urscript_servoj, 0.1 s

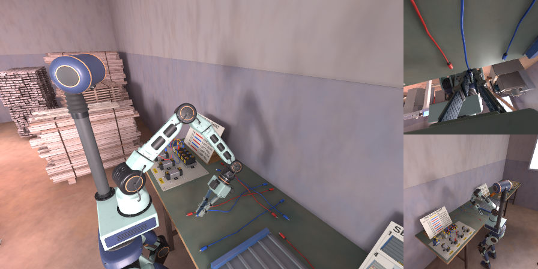R joints -12 50 -32 104 10 75 -27, 309 -108 76, -70 -1 -71, 1 -100 0, 12. Torso joints 368. Base. Camera -15 -695 818, 45 78 -43, 86 -50 -2
servoj([-0.2067, 0.8671, -0.5529, 1.8187, 0.1708, 1.3174, -0.4660])
rq_move(232)
set_torso([0.368])
set_base([0.000, 0.000, 0.0000])

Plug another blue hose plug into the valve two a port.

servoj([-0.2055, 0.7454, -0.5871, 1.7964, 0.1417, 1.3369, -0.4777])
rq_move(255)
set_base([0.000, 0.000, 0.0001])
